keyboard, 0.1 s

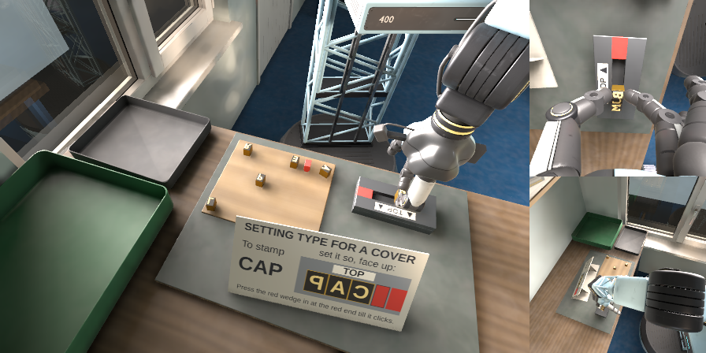R 284 490 327, 0 100 0, 32 0 95, 17, tips 0 -21 176, 30 105 171, 0 19 178, -30 114 166. Camera 568, 1 81 59, 100 -1 0

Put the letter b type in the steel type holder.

> d1 f2 x15
